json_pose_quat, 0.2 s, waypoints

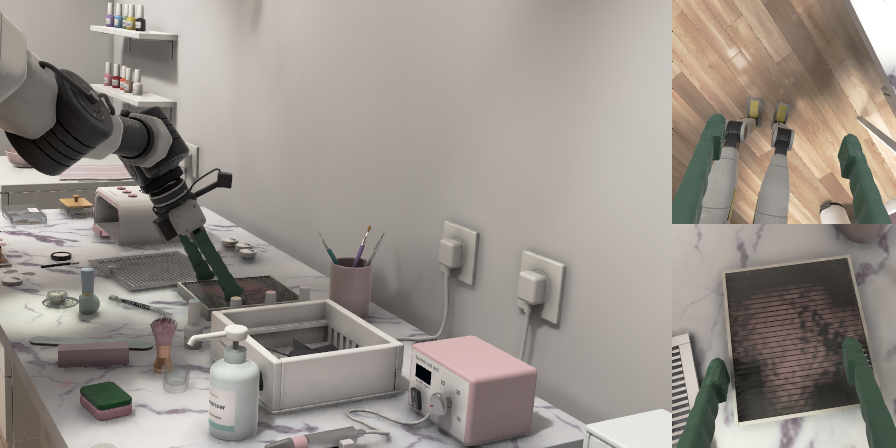R 746 -481 30, 28 -39 -88, -72 -69 8, 124. L 348 -66 230, 0 0 -100, 0 -100 0, 124. Camera -676 -1079 490, 94 26 -22, 28 -96 6
{"right": {"position": [0.746, -0.481, 0.030], "rotation": [0.133, 0.894, -0.373, 0.210], "gripper": 0.124}, "left": {"position": [0.348, -0.066, 0.230], "rotation": [0.000, 1.000, 0.000, 0.000], "gripper": 0.124}}

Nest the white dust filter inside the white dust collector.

{"right": {"position": [0.742, -0.479, 0.031], "rotation": [0.125, 0.894, -0.377, 0.210]}, "left": {"position": [0.349, -0.066, 0.230]}}
